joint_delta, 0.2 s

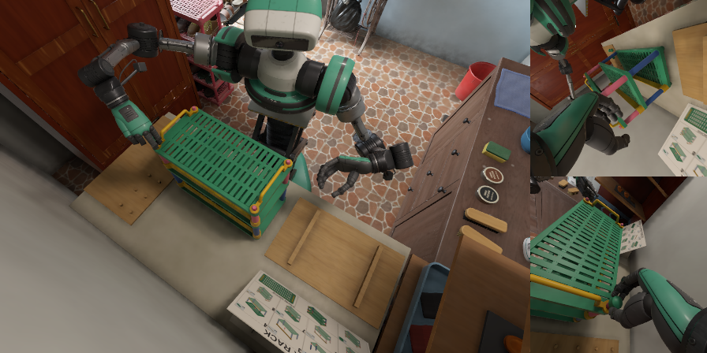R joints 128 63 -96 90 126 -80 -35, 498 -248 1165, 0 1 -100, 42 91 1, 17, tips 15 29 124, 24 61 125, 6 62 125, -10 43 56, -22 42 51. L joints 11 38 40 126 106 -92 -125, 418 300 1114, 91 -35 -22, 40 88 27, 34, tips 15 -22 124, 21 -71 125, 4 -71 125, -13 -72 121, -27 -74 109. Torso joints 240. Base. Camera 793 245 1820, -43 -17 -89, -39 92 1

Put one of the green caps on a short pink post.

R492506499509499502496485t502518495i499491497m500491496r500499500l501499500 L500500500499500500500499t500500499i500500500m500500499l500500500 B500500500
